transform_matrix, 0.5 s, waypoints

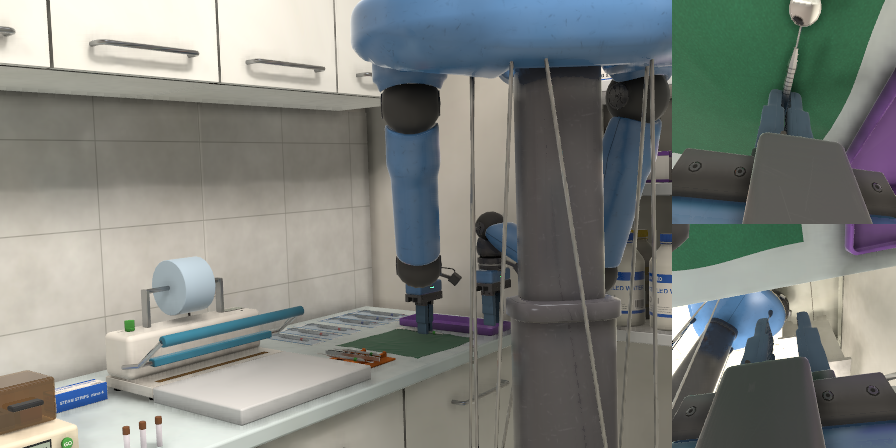R 457 -16 60, 0 0 -100, 74 -67 0, 26. L 560 137 24, 0 0 -100, 72 -70 0, 7. Base. Camera -1376 399 418, 100 -2 -6, -3 -100 -4
right matrix: 0.670 0.743 -0.002 0.457 0.743 -0.670 0.002 -0.016 -0.001 -0.003 -1.000 0.060; gripper: 0.026
left matrix: 0.696 0.718 -0.003 0.560 0.718 -0.696 0.003 0.137 0.000 -0.004 -1.000 0.024; gripper: 0.007
base: 0.000 0.000 0.000

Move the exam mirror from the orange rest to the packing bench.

right matrix: 0.670 0.743 -0.002 0.456 0.743 -0.670 0.001 -0.015 -0.001 -0.003 -1.000 0.061
left matrix: 0.702 0.712 0.001 0.560 0.712 -0.702 0.000 0.137 0.001 0.000 -1.000 0.015; gripper: 0.018
